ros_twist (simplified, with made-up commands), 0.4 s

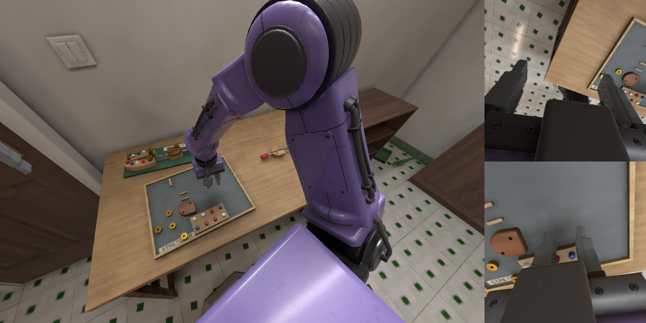R 447 -179 88, 0 -1 -100, -30 -95 1, 28. L 600 240 316, 0 0 -100, 0 -100 0, 94. Base. Head -39 49. Camera 111 -49 598, 51 -42 -75, -63 -78 0

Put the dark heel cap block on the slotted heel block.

right_twist: {linear: {x: 0.014, y: 0.203, z: -0.032}, angular: {x: 0.00, y: 0.00, z: -0.03}}
right_gripper: {position: 0.028}
left_twist: {linear: {x: 0.000, y: 0.000, z: 0.000}, angular: {x: 0.00, y: 0.00, z: 0.00}}
left_gripper: {position: 0.094}
cmd_vel: {linear: {x: 0.000, y: 0.000}, angular: {z: 0.000}}
head: {pan: 0.00, tilt: 0.00}
